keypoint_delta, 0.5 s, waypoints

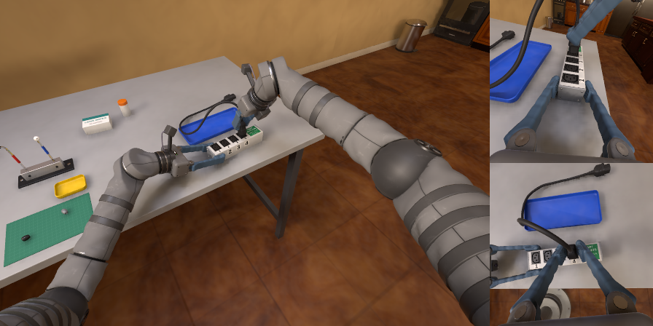R -13 484 646, -33 84 44, 80 0 61, 20. L -97 550 573, 75 34 57, 60 0 -80, 49. Camera 1428, 0 72 69, 100 0 0

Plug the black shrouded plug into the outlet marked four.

R502513495511493519480493495 L500501500494500508506500492
